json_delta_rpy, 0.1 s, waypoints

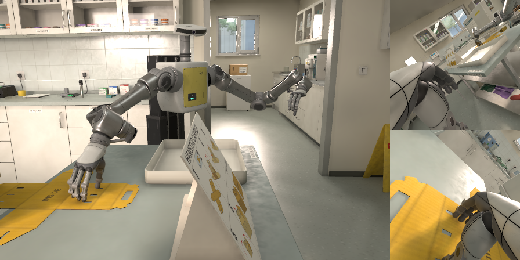R 367 -880 836, -11 -8 -99, 38 -92 4, 78, tips 11 5 134, 25 99 135, 6 99 135, -11 99 131. L 592 268 949, 6 -47 -88, -11 88 -47, 69, tips 12 -8 134, 25 -93 135, 6 -94 135, -11 -94 131. Base. Camera 1183 -1398 1236, -59 77 -22, 80 61 -2

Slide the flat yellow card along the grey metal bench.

{"right": {"position": {"x": -18.8, "y": 12.2, "z": -4.1}, "rotation": {"roll": 0.0, "pitch": 0.6, "yaw": 3.6}, "grip": 0.76, "thumb": {"thumb_x": -0.3, "thumb_y": -1.1, "thumb_z": 0.1}, "index": {"index_x": -0.1, "index_y": -0.2, "index_z": 0.0}, "ring": {"ring_x": 0.0, "ring_y": -0.1, "ring_z": 0.0}}, "left": {"position": {"x": 0.6, "y": -0.7, "z": -0.3}, "rotation": {"roll": 0.1, "pitch": 0.0, "yaw": 0.0}, "grip": 0.67, "thumb": {"thumb_x": -0.5, "thumb_y": 0.3, "thumb_z": 0.2}, "index": {"index_x": 0.0, "index_y": -0.1, "index_z": 0.0}, "middle": {"middle_x": 0.0, "middle_y": 0.6, "middle_z": 0.1}, "ring": {"ring_x": 0.0, "ring_y": 0.1, "ring_z": 0.0}}, "base": {"forward": 0.2, "left": 0.2, "turn_left": 0.0}}
